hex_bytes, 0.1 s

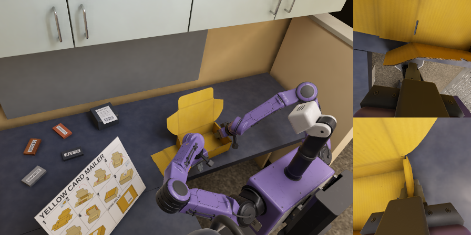R 354 1164 1051, -27 85 45, 86 0 51, 13. L 230 1136 802, 28 96 5, 81 -26 53, 0. Base. Camera 1188, 7 71 70, 99 -11 0

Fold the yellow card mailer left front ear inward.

800800800800800800F6080C7D47F57DB7F8803FF0800800800
